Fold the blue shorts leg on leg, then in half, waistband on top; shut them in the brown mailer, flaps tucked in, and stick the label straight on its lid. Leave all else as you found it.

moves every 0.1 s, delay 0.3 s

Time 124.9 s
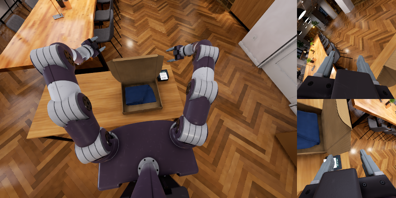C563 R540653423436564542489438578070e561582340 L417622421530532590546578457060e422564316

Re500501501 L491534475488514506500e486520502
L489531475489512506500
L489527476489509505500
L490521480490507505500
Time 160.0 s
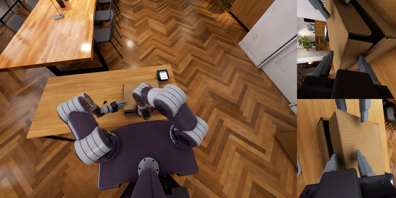C563 R472721341458573554490437577050e494610312 L443725354571545554463589474067e409631312

hold
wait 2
R499501502501500501500
R499502502
R499503502502500501500
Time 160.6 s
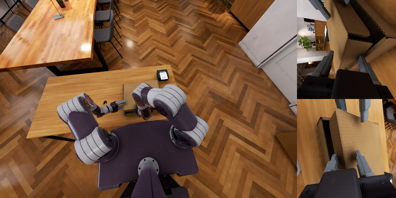C563 R472722342459573555489437577048e494610312 L443725354571545554463589474067e409631312

R499504502
R499504502502500501500
R499505502503500501500
R499506501503500501500
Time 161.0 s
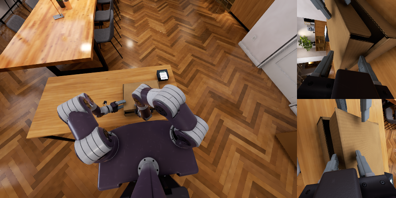C563 R472723341458572556490435576048e493612311 L443725354571545554463589474067e409631312

R499506501503500501500
R499506502503500501500
R499506502
R499505502502500501500
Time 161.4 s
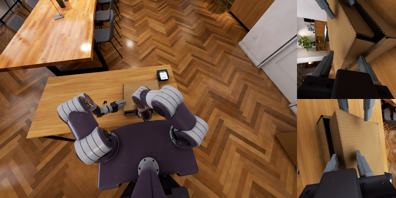C563 R472725341458570558490433574048e493615310 L443725354571545554463589474067e409631312

R499504501502500501503
R499503501500500500500
R500502501498500500507
R500502500495500500500
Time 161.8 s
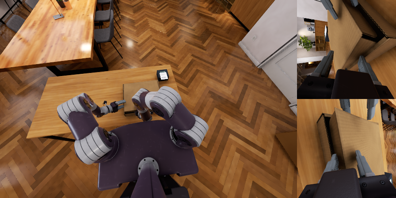C563 R472727341458568560491431572048e493618309 L443725354571545554463589474067e409631312

R501502498492500499505
R501501498489500499500
R501500497487500498504
R501500496486500498500
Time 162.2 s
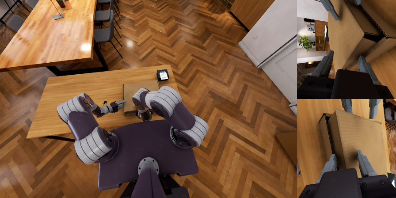C563 R472728340459573554490437577060e493617311 L443725354571545554463589474067e409631312

R502499495487499498500
R502500496488499498500
R502501497490500498500
R501503498493500499500
